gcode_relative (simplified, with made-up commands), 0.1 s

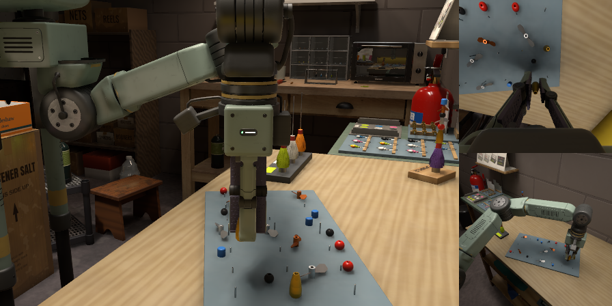R 592 -407 91, 0 -1 -100, 1 -100 1, 14. Base. Camera 597 -918 310, -5 97 -25, 100 5 0

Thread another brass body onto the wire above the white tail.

G91 G1 X3.6 Y20.4 Z9.9 A0.0 B0.0 C0.0 S0.0
